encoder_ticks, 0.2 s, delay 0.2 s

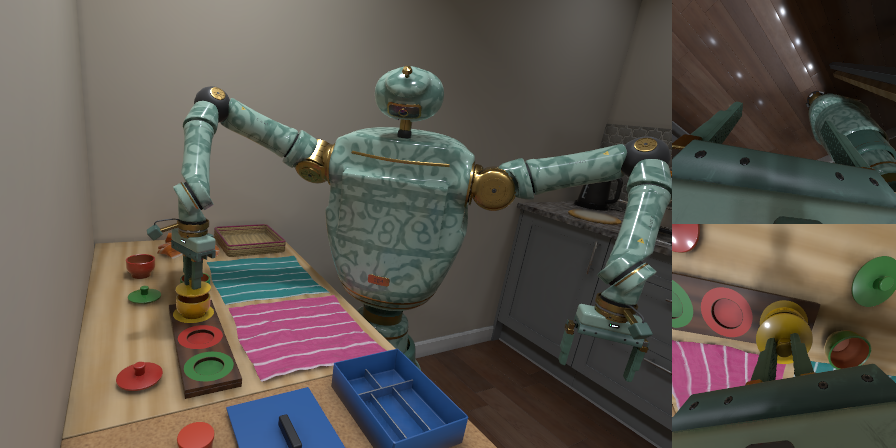R joints -33 129 10 112 121 -53 67, 426 -392 104, 1 0 -100, -34 -94 0, 20. L joints 11 116 -44 122 108 -49 31, 286 497 76, 0 0 -100, 0 -100 0, 110. Torso joints 300. Base. Camera 1156 176 537, -92 -29 -28, -33 94 10
1667,3511,2158,3319,3429,1443,2812,20,2173,3363,1544,3430,3271,1486,2406,110,300,0,0,2048

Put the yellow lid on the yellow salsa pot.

1655,3512,2161,3315,3422,1451,2812,17,2173,3363,1544,3430,3271,1486,2406,110,300,0,0,2048
